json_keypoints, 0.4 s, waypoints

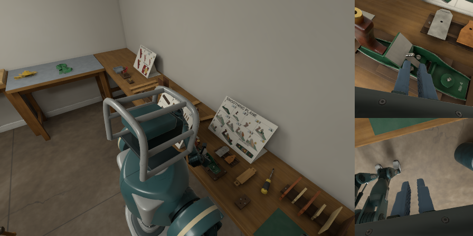R 251 -426 1070, -1 1 -100, 1 -100 -1, 13. L 425 136 922, 66 30 -69, 28 -95 -15, 14. Base. Camera -101 -326 1826, 43 63 -65, 83 -56 0
{"right": {"points": [252.1, -427.6, 1189.6, 251.3, -409.7, 1069.8, 251.6, -442.9, 1069.5]}, "left": {"points": [346.8, 99.2, 1004.9, 430.2, 119.6, 919.3, 420.7, 151.7, 924.4]}, "base": [0.0, 0.0, 0.000]}

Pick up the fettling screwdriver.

{"right": {"points": [252.0, -427.7, 1189.6, 251.4, -409.7, 1069.8, 251.6, -443.0, 1069.4]}, "left": {"points": [327.0, 90.2, 1038.4, 410.2, 110.7, 952.8, 400.7, 142.8, 957.9]}, "base": [0.0, 0.2, 0.000]}
